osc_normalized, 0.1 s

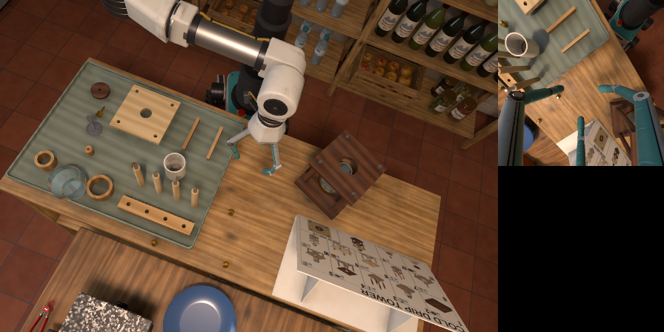R 559 -89 180, 1 0 -100, -6 100 0, 79, tips 0 -46 199, 40 23 199, -40 23 199. Base. Camera 952 -238 1037, -39 14 -91, 1 99 15

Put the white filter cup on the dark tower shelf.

[-0.006, -0.144, -0.029, 0.001, -0.002, 0.007, 0.09, 0.000, 0.000, 0.000, 0.000, 0.000, 0.000, 0.000, 0.000, 0.000, 0.000, 0.000, 0.000]
